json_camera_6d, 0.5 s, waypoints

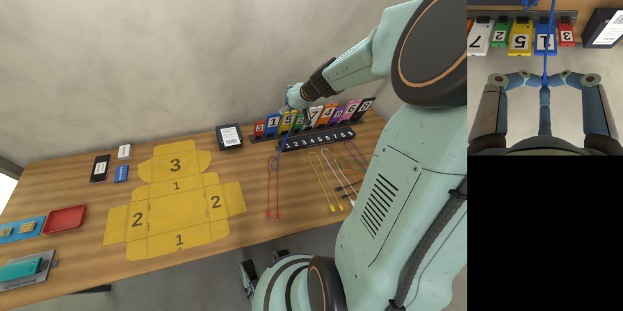R 214 -199 711, -14 1 99, -94 -32 -13, 11, tips 0 -14 132, 12 7 133, -11 6 130. Base. Camera 1509, 0 -58 -81
{"arm": {"position": [0.214, -0.199, 0.711], "rotation": [-0.320, 0.946, -0.051, -0.937, -0.324, -0.130], "gripper": 0.011, "thumb": [0.000, -0.014, 0.132], "index": [0.012, 0.007, 0.133], "middle": [-0.011, 0.006, 0.130]}, "base": [0.000, 0.000, 0.000]}

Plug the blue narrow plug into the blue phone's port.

{"arm": {"position": [0.213, -0.201, 0.713], "rotation": [-0.319, 0.946, -0.052, -0.937, -0.323, -0.129], "gripper": 0.010, "thumb": [0.000, -0.013, 0.131], "index": [0.011, 0.005, 0.132], "middle": [-0.012, 0.007, 0.131]}, "base": [0.000, 0.000, 0.000]}
